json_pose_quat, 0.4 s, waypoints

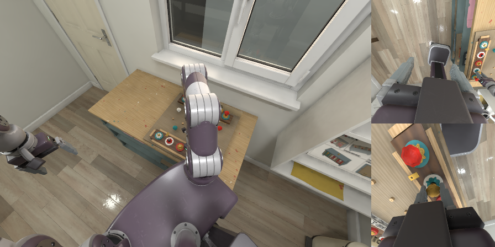R 203 -295 86, 0 0 -100, -2 100 0, 34. L 415 177 412, 0 0 -100, 0 -100 0, 94. Base. Head -43 57. Camera -7 -49 901, 40 -37 -84, -68 -73 0
{"right": {"position": [0.203, -0.295, 0.086], "rotation": [0.000, -0.011, 1.000, 0.000], "gripper": 0.034}, "left": {"position": [0.415, 0.177, 0.412], "rotation": [0.000, -1.000, 0.000, 0.001], "gripper": 0.094}, "base": [0.000, 0.000, 0.000], "head": [-0.745, 1.001]}

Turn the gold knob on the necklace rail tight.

{"right": {"rotation": [-0.003, -0.360, 0.933, -0.002], "gripper": 0.049}}
